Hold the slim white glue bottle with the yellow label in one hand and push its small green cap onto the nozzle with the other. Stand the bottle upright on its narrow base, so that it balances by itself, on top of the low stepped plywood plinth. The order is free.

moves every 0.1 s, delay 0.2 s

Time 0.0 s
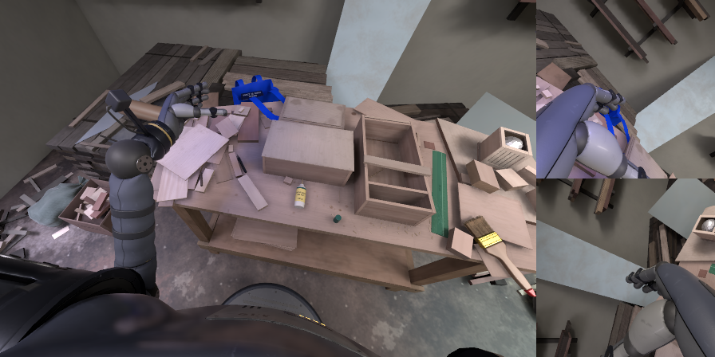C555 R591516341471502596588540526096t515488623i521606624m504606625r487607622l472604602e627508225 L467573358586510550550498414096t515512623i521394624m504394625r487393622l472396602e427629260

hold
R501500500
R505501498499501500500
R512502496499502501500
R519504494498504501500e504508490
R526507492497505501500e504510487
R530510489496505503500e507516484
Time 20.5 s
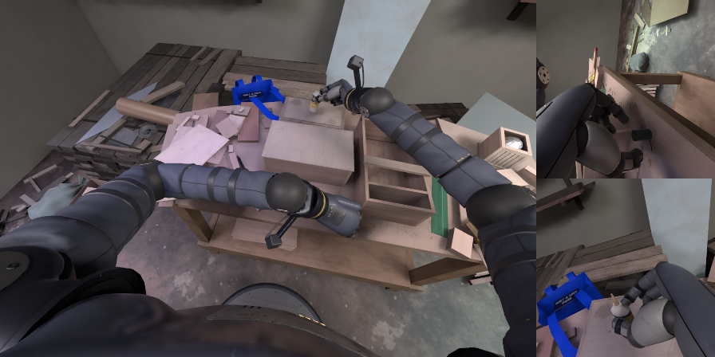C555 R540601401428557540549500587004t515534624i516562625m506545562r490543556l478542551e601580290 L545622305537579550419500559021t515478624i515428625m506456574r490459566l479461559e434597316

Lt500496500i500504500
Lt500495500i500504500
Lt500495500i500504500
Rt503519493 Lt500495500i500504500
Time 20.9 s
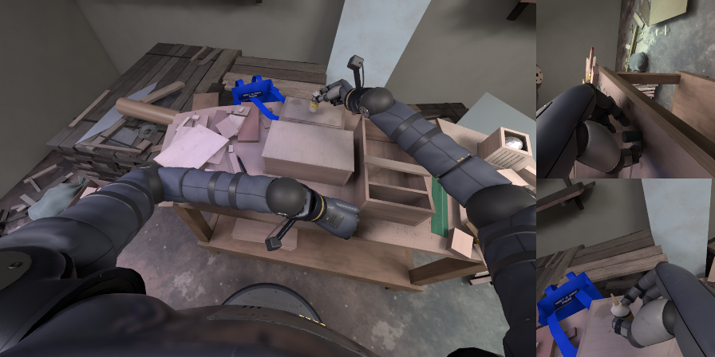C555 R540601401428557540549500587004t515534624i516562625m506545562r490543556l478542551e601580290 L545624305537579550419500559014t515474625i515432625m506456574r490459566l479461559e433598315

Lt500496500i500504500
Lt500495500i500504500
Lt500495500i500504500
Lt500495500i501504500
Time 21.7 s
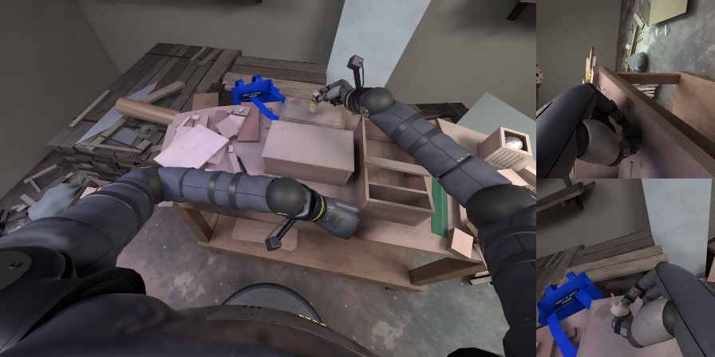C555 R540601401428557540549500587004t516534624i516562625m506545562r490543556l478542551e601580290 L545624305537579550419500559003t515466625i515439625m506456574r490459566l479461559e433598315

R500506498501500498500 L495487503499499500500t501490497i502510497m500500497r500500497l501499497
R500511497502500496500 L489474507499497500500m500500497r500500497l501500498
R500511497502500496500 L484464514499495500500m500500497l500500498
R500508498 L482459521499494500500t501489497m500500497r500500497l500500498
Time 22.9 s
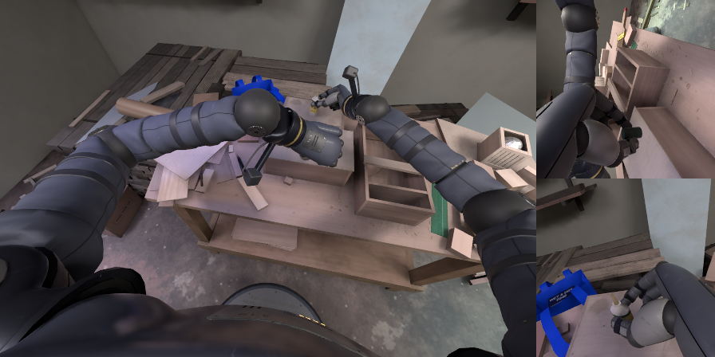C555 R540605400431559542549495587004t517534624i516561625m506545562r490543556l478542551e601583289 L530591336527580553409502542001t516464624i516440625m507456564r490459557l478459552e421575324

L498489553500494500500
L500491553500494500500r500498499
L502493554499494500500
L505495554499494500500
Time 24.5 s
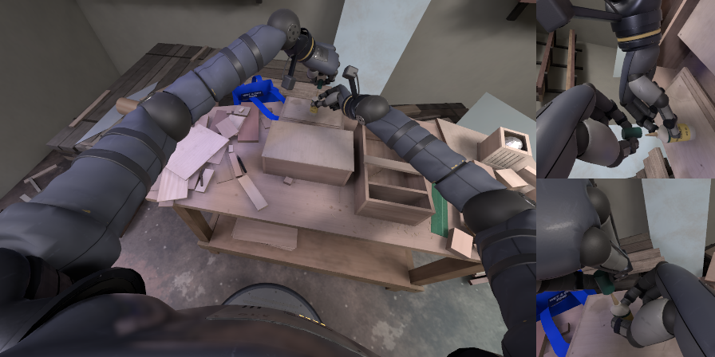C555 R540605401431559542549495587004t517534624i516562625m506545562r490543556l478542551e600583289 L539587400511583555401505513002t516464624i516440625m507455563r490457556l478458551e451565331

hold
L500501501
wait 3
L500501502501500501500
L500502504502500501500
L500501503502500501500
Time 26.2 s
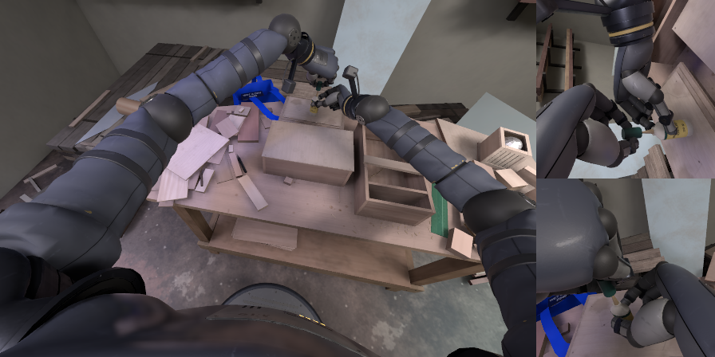C555 R540605400431559542549495587004t517534624i516561625m506545562r490543556l478542551e600583289 L539590401510581557401502513002t516464624i516440625m507455563r490457556l478458551e451566330

L500505501
L500505501
L500506500
Rt499519493 L500506500
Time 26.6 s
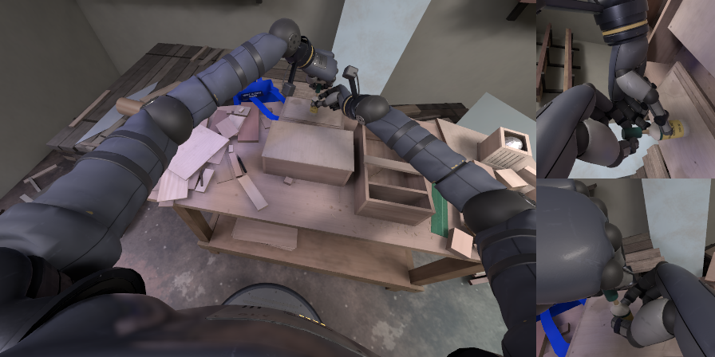C555 R540605400431559542549495587004t517534624i516561625m506545562r490543556l478542551e600583289 L539592401510581557401502513002t516464624i516440625m507455563r490457556l478458551e451567330

L500505501
L500505501
L500504500
hold
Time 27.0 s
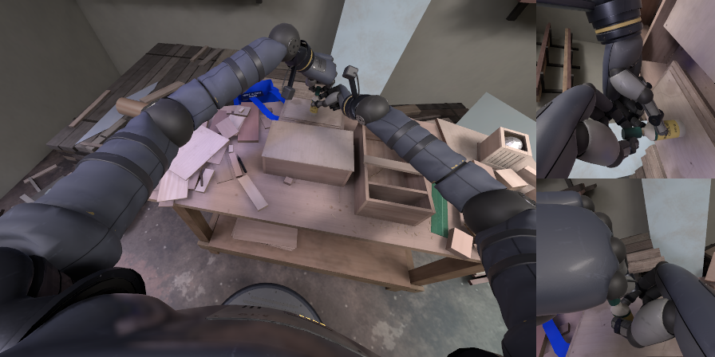C555 R540605401431559542549495587004t516534624i516562625m506545562r490543556l478542551e600583289 L539594401510581557401502513002t516464624i516440625m507455563r490457556l478458551e451568330

hold
Lt500493498i501508498
Lt500498499i500503499
Lt500501500i500499500
L501499501t500502500i500498500
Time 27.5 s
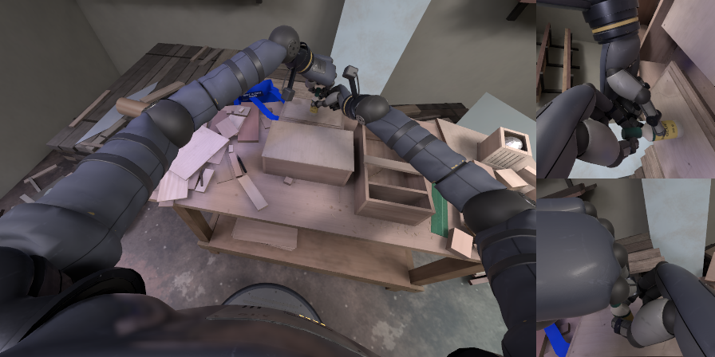C555 R540605400431559542549495587004t516534624i516562625m506545562r490543556l478542551e600583289 L539595401510581557401502513002t515464624i515439625m507455563r490457556l478458551e451568330

L500493501t500503500i500497500
L499487500t500504500i500496500
L496487500t500509500i500493500m500502503r500502504l500502504
L494489500500500501500i500495500m500501504r500501503l500501503
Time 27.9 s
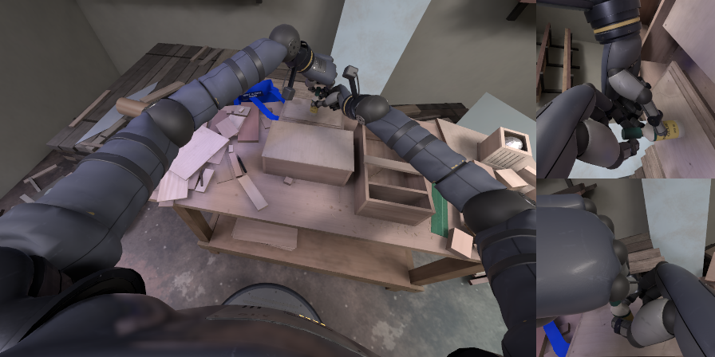C555 R540605400431559542549495587004t516534624i516562625m506545562r490543556l478542551e600583289 L539592401510581557401502513006t515467624i515437625m507455563r490457556l478458551e451567330

L491494500500500502500m500501509r500502507l501502506
L489498500m500501507r500501504
L491501501500500501500m499500506r500500504l500500503e490498500
L494502501r500500502l500500502
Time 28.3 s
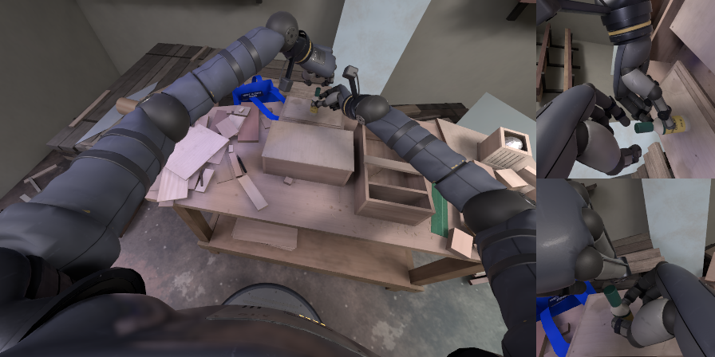C555 R540605401431559542549495587004t516534624i516562625m506545562r490543556l478542551e600583289 L535588401508581557401501513016t515475624i515431625m507457570r490459561l478460556e448565331

L498504500r500500502l500500502
L500506500m500500501
L500507501r500501501
L499508501r500501501
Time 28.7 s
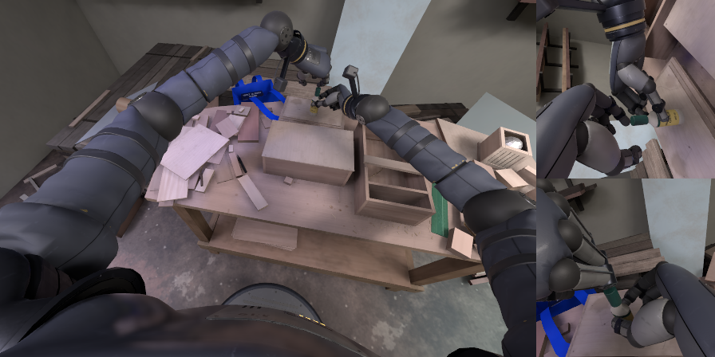C555 R540604401431559542549495587004t516534624i516562625m506545562r490543556l478542551e601583289 L533589401508581557401500513017t515476624i516431625m506457573r490459564l478461559e446565331

L498511501r500501501
L498514502
L497517502
L497519502
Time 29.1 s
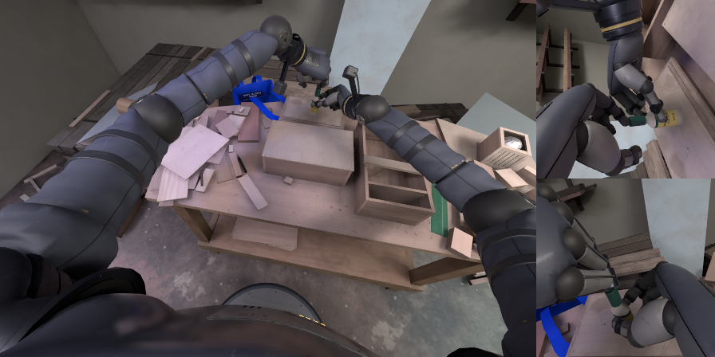C555 R540604401431559542549495587004t516534624i516562625m506545562r490543556l478542551e601583289 L533590401509581558401501513017t515476624i514430625m506457574r490460566l478461559e446567331

hold
L498519503
L498519503i501502501
hold
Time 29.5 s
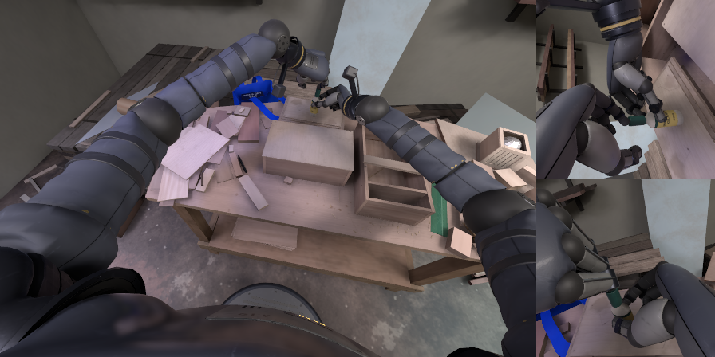C555 R540604401431559542549495587004t516535624i516562625m506545562r490543556l478542551e601583289 L533591401510580559401503514017t515476624i514430625m506457574r490460566l478461559e445568331

L498518503
L499513503
L500507503i502503500
L501501503
L501495502
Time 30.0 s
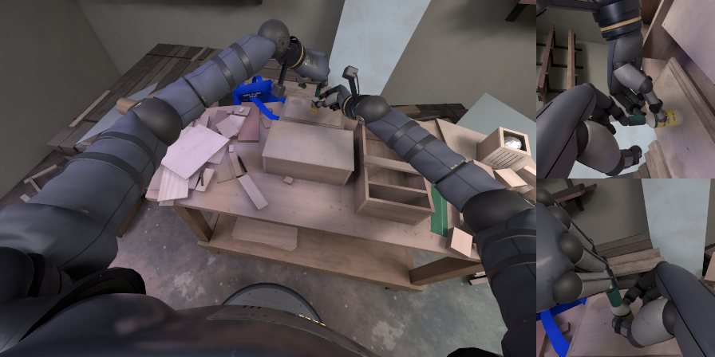C555 R540604401431559542549495587004t516535624i516562625m506545562r490543556l478542551e601583289 L533590401510580559401503514017t515476624i514429626m506457574r490460566l478461559e445567331

L500490501
L500485499
L498487488i499499500
L496490476
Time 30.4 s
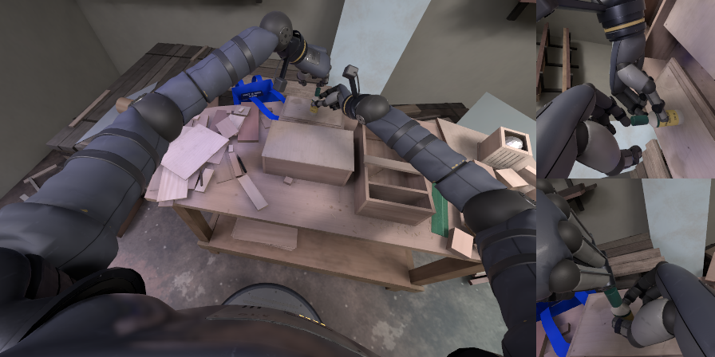C555 R540604400431559542549495587004t516535624i516562625m506545562r490543556l478542551e600583289 L533587401508581557401500513016t515476624i516432626m506457574r490460566l478461559e447564331

L492489466
L490485459e471498498
L488483456e472494498
L487482458
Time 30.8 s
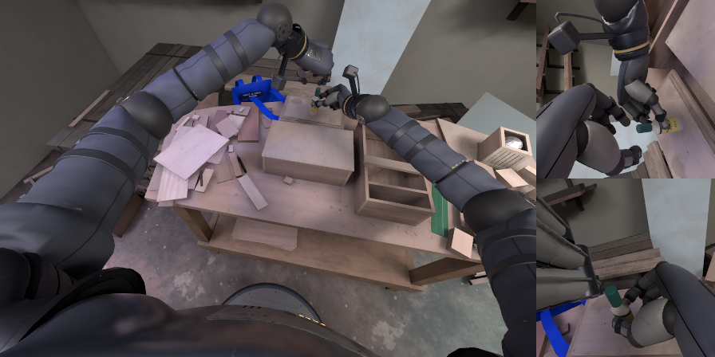C555 R540604400431559542549495587004t516535624i516562625m506545562r490543556l478542551e600583289 L531582391508581558401500513017t515476624i515431626m506457574r490460566l478461559e440564331

L489484464
L491487472
L495493485
hold
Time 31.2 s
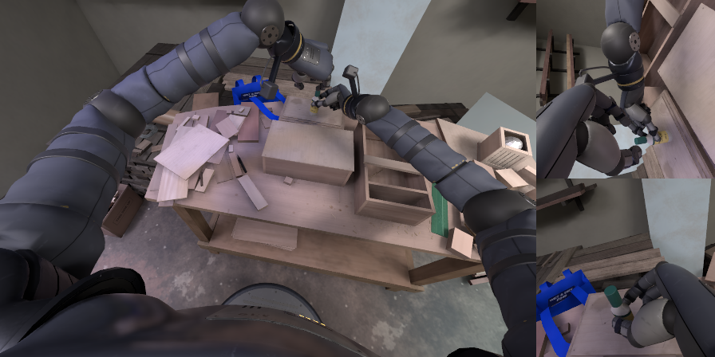C555 R540604401431559542549495587004t516535624i516562625m506545562r490543556l478542551e601583289 L526574372508581558401500513017t515476624i515431626m506457574r490460566l478461559e428562329

hold
L501500501
hold
hold
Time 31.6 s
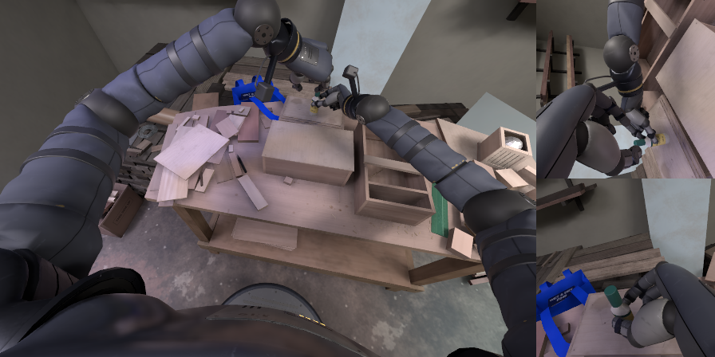C555 R540604400431559542549495587004t516535624i516562625m506545562r490543556l478542551e600583289 L525573370508581557401500513017t515476624i515431626m506457574r490460566l478461559e427562329

R500502500t500509497i501490497
R500501500t501500500i500499500
R500501500t500499500i500501500
Rt500498500i500503500
R503498498t499497500i500504500
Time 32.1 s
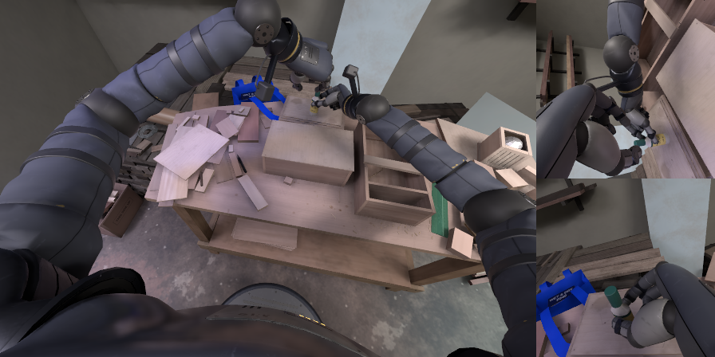C555 R540604400431559542549496587006t516533624i516563625m506545562r490543556l478542551e600583288 L525573370508582557401500513017t515476624i515431626m506457574r490460566l478461559e427562329

R506495496t499490500i500508500m500500502r500499502l500499501
R510490494t499482500i500516500m500499506r501496504l501497503
R514488491t500480500i500517500r500499505l501498505
R517489489t500486500m500500506r500499503
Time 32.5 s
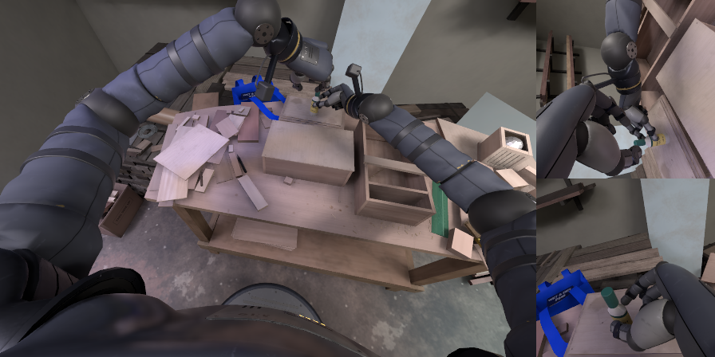C555 R542603399431560541549496587016t515527624i516570625m506545564r490542557l478541551e602582288 L525573370508582557401500513017t515476624i515431626m506457574r490460566l478461559e427562329

R519491487m500500506r500501505l500500502
R522489482m500499505l500500502
R525486476
R524483473r500500502l501500502
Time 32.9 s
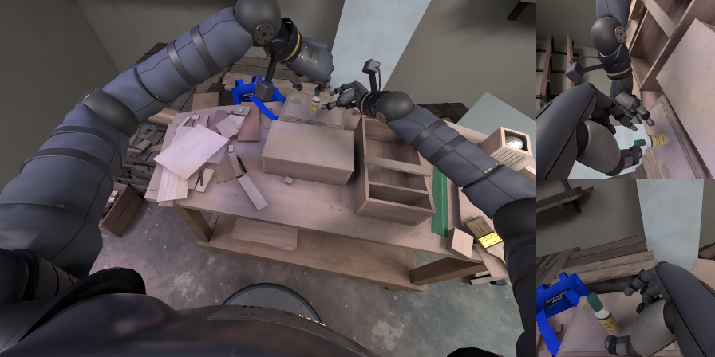C555 R551598393431559542549496587040t515510624i516584625m506544573r490541563l478539556e611579281 L525573369508582557401500513017t515476624i515431626m506457574r490460566l478461559e427562329

R521481473m500500501e525486476
R515482476l500500502
R510486481r500499501l500500502
R504492489
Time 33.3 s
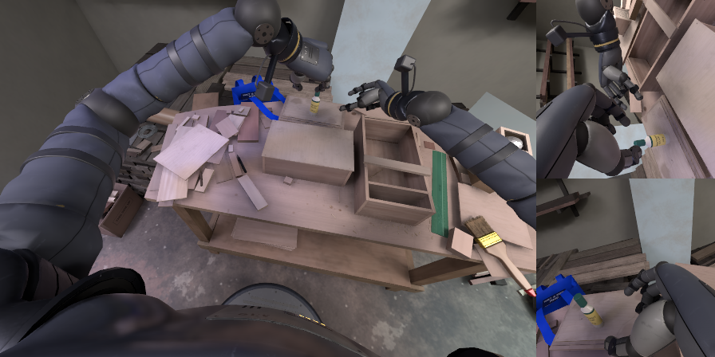C555 R560590381431559542549496587040t515509624i516584625m506543574r490541565l479539558e622574271 L525573370508582557401500513017t515476624i515431626m506457574r490460566l478461559e427562329

hold
hold
hold
hold
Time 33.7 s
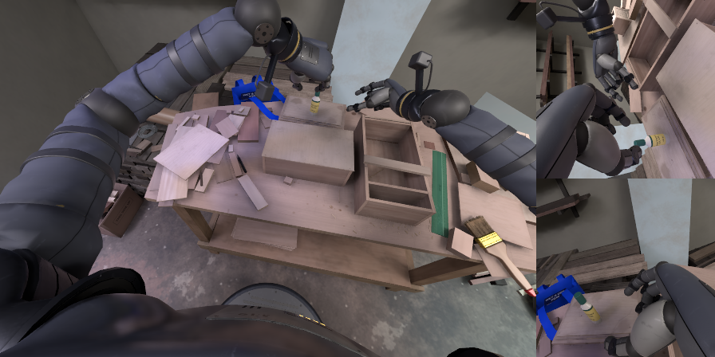C555 R561588379431559541549496587040t515509624i516584625m506543574r490540566l479539560e624573268 L525573370508582557401500513017t515476624i515431626m506457574r490460566l478461559e427562329

hold
hold
hold
hold
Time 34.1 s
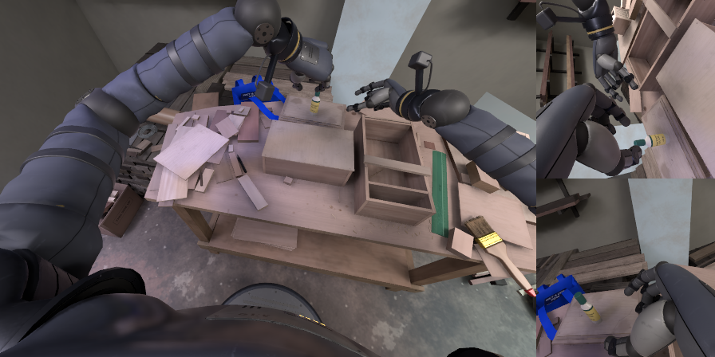C555 R561588379431559541549496587040t515509624i516584625m506543574r490540566l479539560e624573268 L525573370508582557401500513017t515476624i515431626m506457574r490460566l478461559e427562329

hold
hold
hold
hold
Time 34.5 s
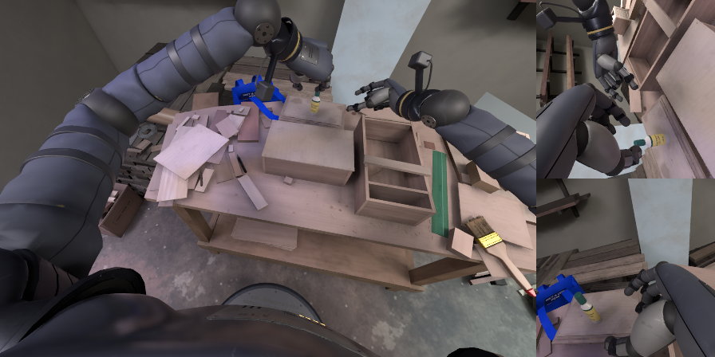C555 R561588379431559541549496587040t515509624i516584625m506543574r490540566l479539560e624573268 L525573370508582557401500513017t515476624i515431626m506457574r490460566l478461559e427562329

done
